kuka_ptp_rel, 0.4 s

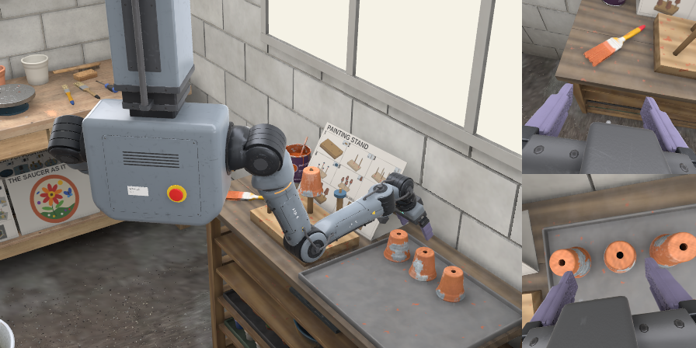R joints 11 13 45 86 -7 -75 7, 443 -671 1038, 33 -34 -88, -73 -68 -1, 94. L joints 38 -7 31 44 -41 -52 -36, 710 133 1019, 50 -58 -65, -76 -65 -1, 94. Torso joints 725. Base. Camera -1544 -476 2300, 87 13 -48, 14 -99 -1

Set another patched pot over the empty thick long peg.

R: PTP_REL {A1 -1.76, A2 3.25, A3 7.52, A4 -7.31, A5 0.56, A6 5.50, A7 0.02}
